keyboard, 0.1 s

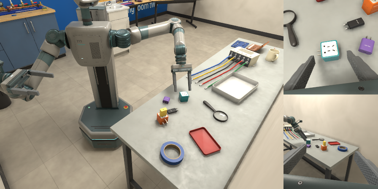R -478 482 675, 99 7 -10, -10 5 -99, 128. L 272 686 892, 8 81 -59, -99 0 -13, 86. Camera 746, 0 63 77, 100 0 0

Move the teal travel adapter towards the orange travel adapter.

R> d1 L> d2 f3 s3
